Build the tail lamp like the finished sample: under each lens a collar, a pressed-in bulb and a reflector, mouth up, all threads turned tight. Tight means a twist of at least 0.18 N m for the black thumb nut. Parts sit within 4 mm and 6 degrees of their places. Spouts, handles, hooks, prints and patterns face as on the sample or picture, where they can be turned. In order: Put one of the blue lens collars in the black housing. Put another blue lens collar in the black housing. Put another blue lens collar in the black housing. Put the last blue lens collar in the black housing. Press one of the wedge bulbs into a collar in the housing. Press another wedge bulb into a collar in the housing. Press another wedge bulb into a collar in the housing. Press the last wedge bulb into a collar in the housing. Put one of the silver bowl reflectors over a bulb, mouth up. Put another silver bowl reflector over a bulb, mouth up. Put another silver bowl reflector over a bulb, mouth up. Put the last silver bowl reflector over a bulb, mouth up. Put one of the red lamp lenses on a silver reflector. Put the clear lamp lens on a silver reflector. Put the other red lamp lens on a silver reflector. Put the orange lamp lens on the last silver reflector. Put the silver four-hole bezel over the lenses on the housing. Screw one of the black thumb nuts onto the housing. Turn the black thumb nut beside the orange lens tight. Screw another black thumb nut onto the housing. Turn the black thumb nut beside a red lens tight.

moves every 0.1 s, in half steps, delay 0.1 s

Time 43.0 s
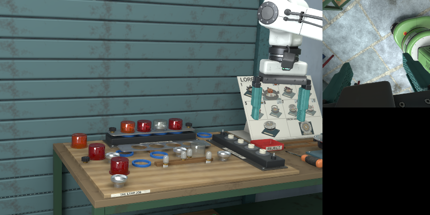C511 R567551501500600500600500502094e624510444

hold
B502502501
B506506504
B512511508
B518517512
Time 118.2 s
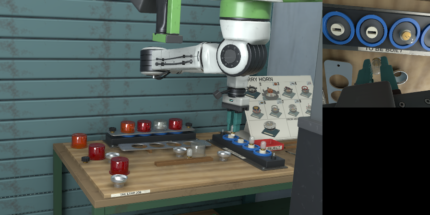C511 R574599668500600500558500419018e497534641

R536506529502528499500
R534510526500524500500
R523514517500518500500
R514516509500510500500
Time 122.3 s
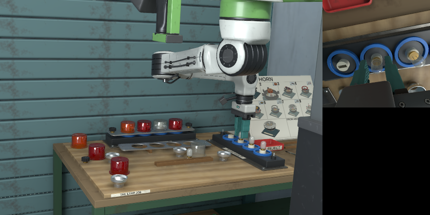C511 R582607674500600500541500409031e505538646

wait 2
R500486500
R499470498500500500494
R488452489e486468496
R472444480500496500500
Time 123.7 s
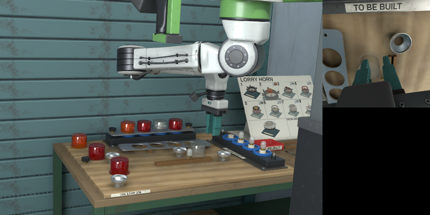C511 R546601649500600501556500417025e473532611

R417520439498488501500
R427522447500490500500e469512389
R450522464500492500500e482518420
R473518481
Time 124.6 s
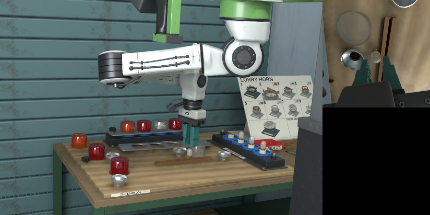C511 R530607637500600500563500422025e466535586

R500512500500508500500
R500526500500512500500
R501536502500512500500
R501534502500508500500
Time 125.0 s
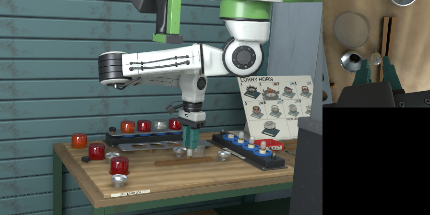C511 R530611637500600500558500418025e466537586

R500526500
R500514500
hold
hold
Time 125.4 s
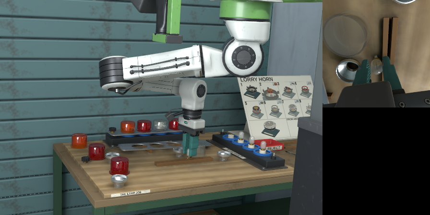C511 R530616637500600500556500417025e467540587

R499500498500500500484
hold
hold
hold
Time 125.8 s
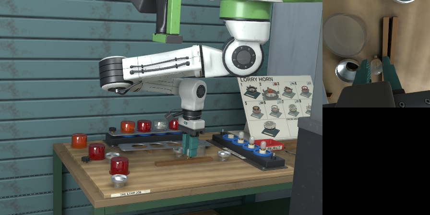C511 R530616637500600500556500417021e467540586

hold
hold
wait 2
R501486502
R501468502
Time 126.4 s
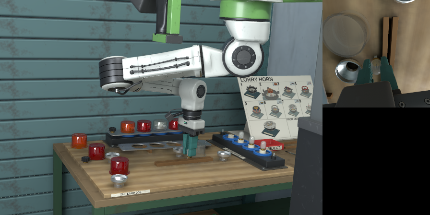C511 R530616637500600500556500417018e467539586

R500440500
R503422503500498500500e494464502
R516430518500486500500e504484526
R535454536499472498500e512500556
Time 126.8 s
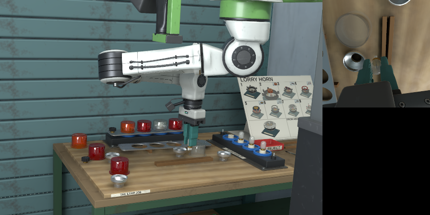C511 R530602638500600501557500418018e466533588

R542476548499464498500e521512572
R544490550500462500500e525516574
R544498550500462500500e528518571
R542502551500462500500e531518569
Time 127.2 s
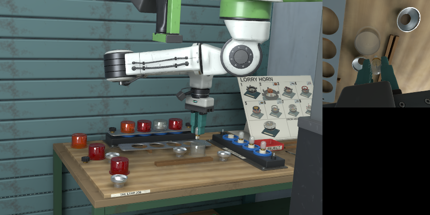C511 R539598648500600500576500435019e471536604

R544502550500462500500e531514566
R544502550501462502500
R544500550501462502500
R542500551502462499500
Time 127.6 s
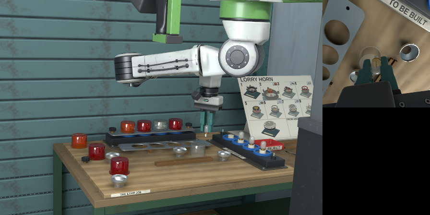C511 R549598660500600500593500463018e479539618

R542502551502462499500
R542502548500462500500
R544500550500462500500
R544502550500462500500e544502550
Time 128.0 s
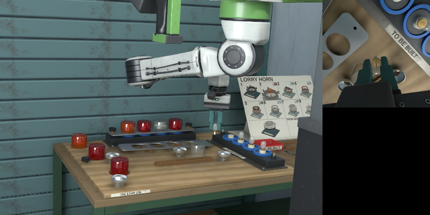C511 R557599669500600500599500487018e487542629

R544502550501462502500
R541500549503462500500
R541502547502464499500
R540504545500466500500
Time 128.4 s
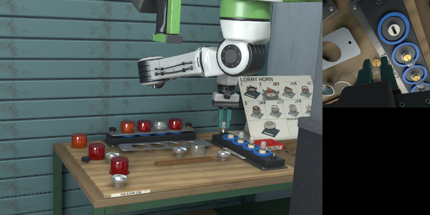C511 R566599680500600500599500516018e497543638

R537506542500468500500
R532510536502472499500
R521514524502480499500
R513516515500488500500
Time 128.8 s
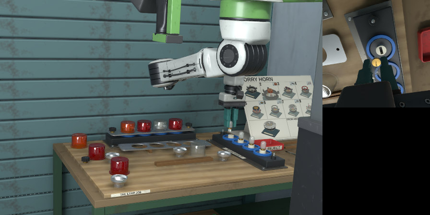C511 R574601688500600500593500537018e505545644

R505510506
hold
hold
hold
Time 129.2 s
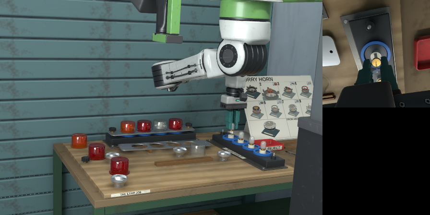C511 R575603690500600500592500540018e506546644

R500500500
R500502500e498494501
R500508500501498502500
R500512500500496500500
R500514500
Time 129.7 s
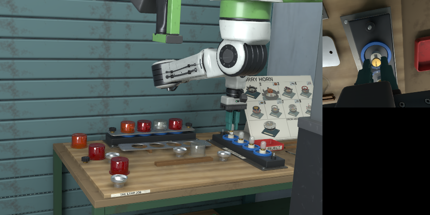C511 R575604690500600500591500542018e506546644

R500510500
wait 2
R500500500
hold
R500502500
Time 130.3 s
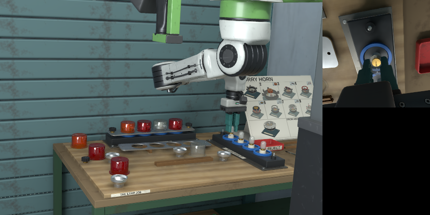C511 R575606690500600499591500542018e506547644

R500506500
R500510500
R500512500
R500514500
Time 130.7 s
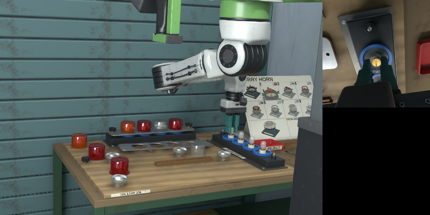C511 R575607690500600500591500542018e506548644

R500520500
R500526500
R500528500
R500530500500500500500
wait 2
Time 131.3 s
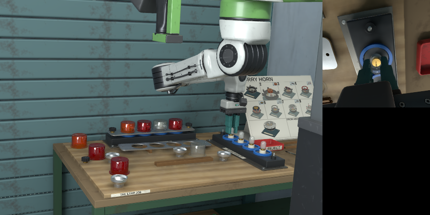C511 R575607690500600500591500542018e506548644

R500522500
R500514500
R500506500
R500498500
R500496500
hold
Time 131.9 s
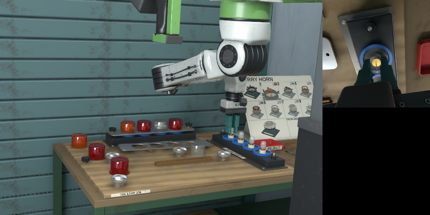C511 R575607690500600500591500542018e506548644

hold
R501496502500500500513
hold
hold
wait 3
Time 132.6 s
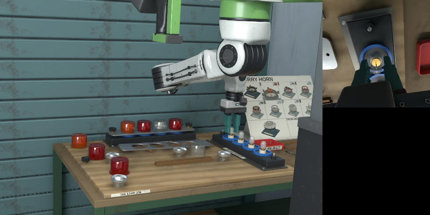C511 R575607690500600500591500542031e506548644

hold
hold
R499486498
R497470497500500500533e495480504
R491450487e483468499
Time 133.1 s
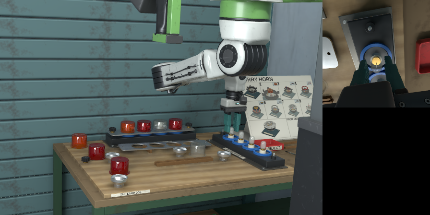C511 R575604690500600500591500542031e506546644

R479438473
R457452448
R437480425
R428496412e424506426
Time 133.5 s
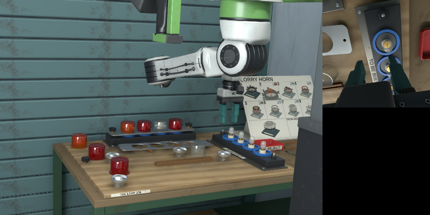C511 R566595679500600500591500542054e495543637

R428502412e424504417
R428504412e429504410
R426504410e435508402
R428502409e437502395
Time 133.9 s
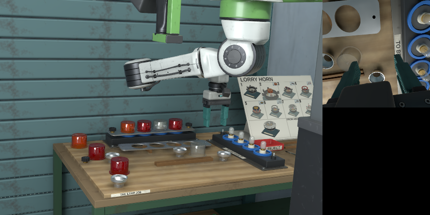C511 R548595658500600501591499542064e480544618

R428502412
R428504412498502501500
R428504412
R426502410
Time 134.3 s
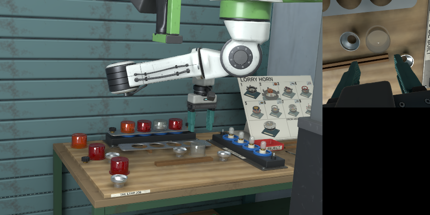C511 R535596642500600501591500541064e469544592

R428502412e474480355
R428502412
R428502412
R428502412
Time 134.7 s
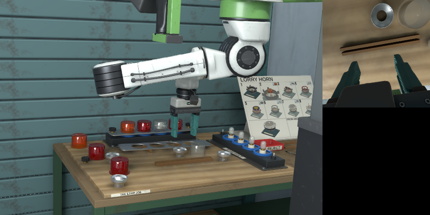C511 R519596623500600501591500541064e466540559

R428502412
R428502412
R428502412
R429502413e566464370
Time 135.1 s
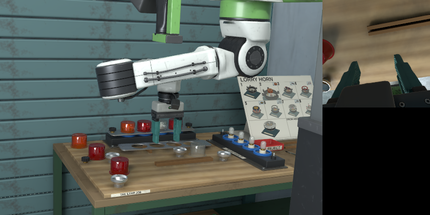C511 R503597604500600500591500541064e476534526

R428502412e574462384
R428502412
R428502412500502500500
R426504413
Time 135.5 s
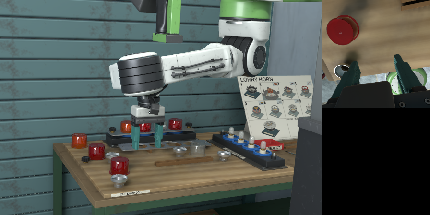C511 R488597585500600500591500541064e492528503

R429508416
R440524425
R450540437
R470542463
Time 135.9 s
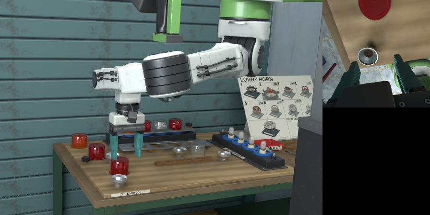C511 R474602569500600501592499540064e504528493

R487532485e503510500
R497518497
R500506500
hold
